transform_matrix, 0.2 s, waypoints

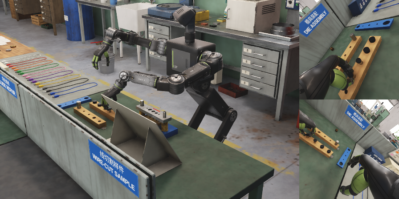R 435 -392 211, 0 1 -100, 100 -1 0, 68, tips 15 5 124, 24 88 126, 6 88 125, -10 41 66, -21 40 59. L 587 -94 60, -1 1 -100, -86 51 1, 11, tips 15 -32 124, 24 -59 126, 6 -59 125, -10 -40 61, -21 -39 55. Base. Camera 1590 1516 939, -58 -71 -41, -77 64 -3
right matrix: 0.014 1.000 0.000 0.435 1.000 -0.014 0.009 -0.392 0.009 -0.001 -1.000 0.211; gripper: 0.068; thumb: 0.015 0.005 0.124; index: 0.024 0.088 0.126; middle: 0.006 0.088 0.125; ring: -0.010 0.041 0.066; little: -0.021 0.040 0.059
left matrix: -0.514 -0.858 -0.005 0.587 -0.858 0.514 0.005 -0.094 -0.002 0.007 -1.000 0.060; gripper: 0.011; thumb: 0.015 -0.032 0.124; index: 0.024 -0.059 0.126; middle: 0.006 -0.059 0.125; ring: -0.010 -0.040 0.061; little: -0.021 -0.039 0.055
base: 0.000 0.000 0.000

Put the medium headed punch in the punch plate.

right matrix: 0.015 1.000 -0.001 0.435 1.000 -0.015 0.009 -0.392 0.009 -0.001 -1.000 0.211; gripper: 0.069; middle: 0.006 0.089 0.125; little: -0.021 0.040 0.058
left gripper: 0.000; thumb: 0.016 -0.043 0.121; index: 0.023 -0.053 0.124; middle: 0.006 -0.053 0.123; ring: -0.010 -0.040 0.059; little: -0.021 -0.039 0.054
